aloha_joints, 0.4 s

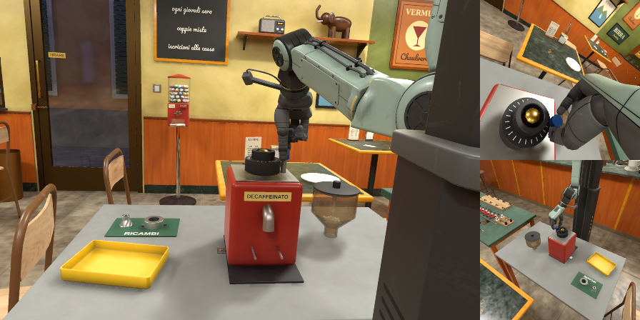R joints -35 -3 117 -25 -86 41, 483 194 274, 0 0 -100, 98 -18 0, 16, tips 20 32 149, 20 81 150, 8 52 88, -14 48 79. Torso joints 835. Camera -325 216 418, 97 11 -21, 12 -99 5
[-0.611, -0.059, 2.045, -0.438, -1.505, 0.709, 0.14, 0.020, 0.032, 0.149, 0.020, 0.081, 0.150, 0.008, 0.052, 0.088, -0.014, 0.048, 0.079, 0.835]

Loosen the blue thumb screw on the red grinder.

[-0.691, 0.009, 1.971, -0.600, -1.682, 1.032, 0.08, 0.020, 0.035, 0.149, 0.020, 0.076, 0.150, 0.007, 0.052, 0.090, -0.014, 0.049, 0.080, 0.835]
